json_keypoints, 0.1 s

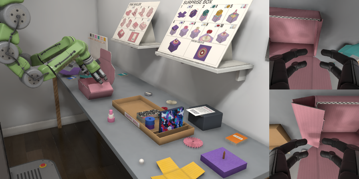R 520 -138 110, 50 -1 -86, 2 100 0, 34, tips 18 -24 130, 18 27 131, -18 23 129, -18 -23 130. L 521 86 109, 50 0 -87, 1 100 0, 31, tips 18 24 130, 18 -24 130, -18 -27 131, -18 23 130. Base. Camera -4 -1423 533, 48 81 -33, 86 -50 1
{"right": {"points": [459.9, -136.8, 213.4, 519.8, -164.9, 109.7, 520.8, -110.6, 109.7], "thumb": [17.9, -23.7, 130.2], "index": [18.4, 26.6, 131.0], "middle": [-18.4, 23.0, 129.5], "ring": [-18.4, -23.5, 130.1]}, "left": {"points": [460.9, 85.9, 213.2, 521.1, 111.4, 109.3, 520.8, 59.9, 109.3], "thumb": [17.8, 23.6, 130.3], "index": [18.4, -23.8, 130.0], "middle": [-18.4, -26.6, 130.6], "ring": [-18.4, 22.8, 129.8]}, "base": [0.0, 0.0, 0.000]}

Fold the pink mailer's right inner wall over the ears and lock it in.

{"right": {"points": [459.9, -136.3, 214.5, 519.2, -163.7, 110.5, 520.0, -111.3, 110.4], "thumb": [17.9, -23.4, 129.6], "index": [18.4, 25.1, 131.0], "middle": [-18.4, 24.0, 130.3], "ring": [-18.4, -23.4, 130.1]}, "left": {"points": [461.3, 85.0, 214.7, 521.1, 111.0, 110.6, 520.8, 58.9, 110.5], "thumb": [17.8, 23.2, 130.0], "index": [18.4, -24.3, 129.8], "middle": [-18.4, -24.2, 130.5], "ring": [-18.4, 23.6, 130.3]}}
